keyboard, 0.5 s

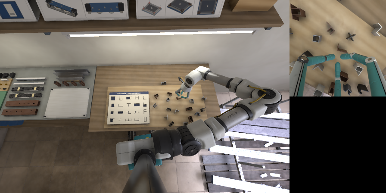R 304 1000 397, 0 100 -1, 100 0 8, 17, tips 0 -15 199, 13 7 199, -13 7 200. Base. Camera 1972, -1 93 36, 100 1 0

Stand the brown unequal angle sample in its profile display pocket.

> a2 f48
